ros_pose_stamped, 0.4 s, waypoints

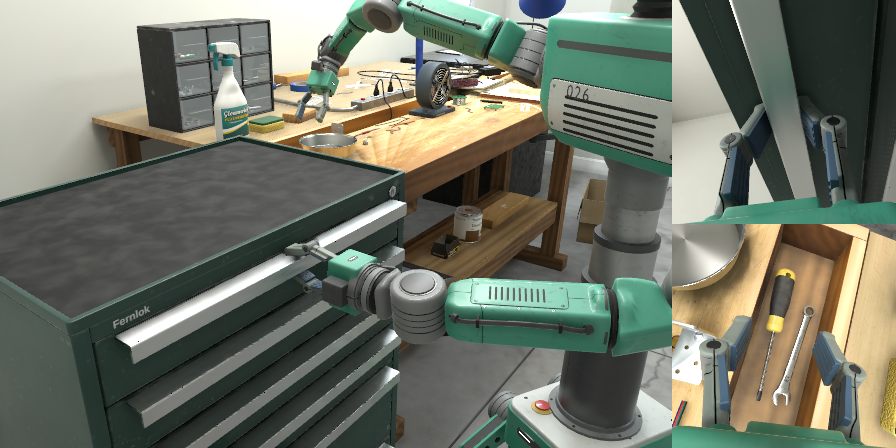R 368 -792 96, 53 36 -77, 55 -83 0, 58. L 703 -6 67, 46 -89 1, 0 -1 -100, 20. Base. Camera 974 762 465, -37 -84 -39, -91 41 -1
right_pose: {position: {x: 0.3682, y: -0.7917, z: 0.0965}, orientation: {x: -0.900, y: -0.270, z: -0.327, w: 0.100}}
right_gripper: {position: 0.0576}
left_pose: {position: {x: 0.7033, y: -0.0065, z: 0.0666}, orientation: {x: -0.169, y: 0.684, z: -0.689, w: 0.169}}
left_gripper: {position: 0.0196}
base: {forward: 0.0000, left: 0.0000, turn_left: 0.000}

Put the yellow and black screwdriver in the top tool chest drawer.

right_pose: {position: {x: 0.3673, y: -0.7914, z: 0.0971}, orientation: {x: -0.900, y: -0.271, z: -0.327, w: 0.100}}
left_pose: {position: {x: 0.6963, y: 0.0076, z: 0.0686}, orientation: {x: -0.171, y: 0.688, z: -0.686, w: 0.166}}
left_gripper: {position: 0.0000}
base: {forward: 0.0000, left: 0.0001, turn_left: 0.000}
